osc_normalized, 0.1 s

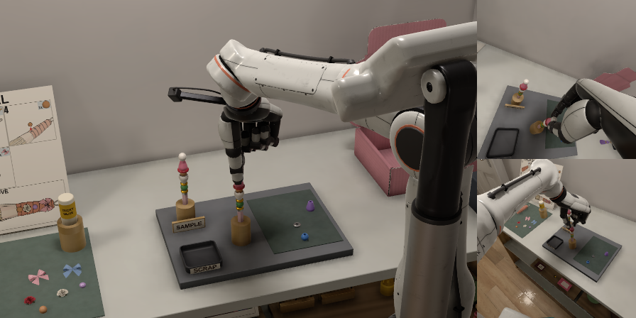R 577 -29 187, -7 6 -100, 71 -70 -9, 0, tips 22 52 176, 25 80 178, 9 64 90, -14 61 80, -31 59 73. Camera -509 717 1016, 70 -48 -52, -58 -82 -3

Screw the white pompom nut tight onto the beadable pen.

[-0.002, -0.001, 0.000, -0.008, 0.000, -0.075, 1.00, 0.000, 0.000, 0.000, 0.000, 0.000, 0.000, 0.000, 0.000, 0.000, 0.000, 0.000, 0.000, 0.000, 0.000, 0.000]
